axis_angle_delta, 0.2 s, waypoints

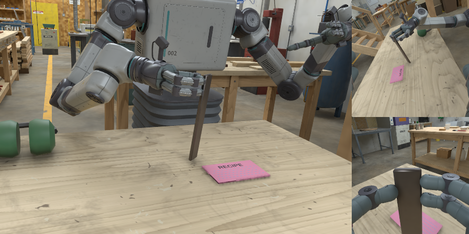R 613 -183 179, 70 71 -10, 71 -70 -1, 24, tips 0 -22 130, 12 18 130, -12 18 130. L 471 217 285, 9 -98 -18, -91 -1 -42, 126, tips 0 75 145, 12 -74 147, -12 -74 147. Camera 1169 -479 301, -88 36 -29, 36 93 6

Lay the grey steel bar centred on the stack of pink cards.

right position: 1.2 1.2 -0.8; rotation: -0.74 0.68 0.00 6.1; gripper: 0.9; thumb: 0.0 1.5 -0.8; index: 0.0 -1.3 -0.6; middle: 0.0 -1.3 -0.6
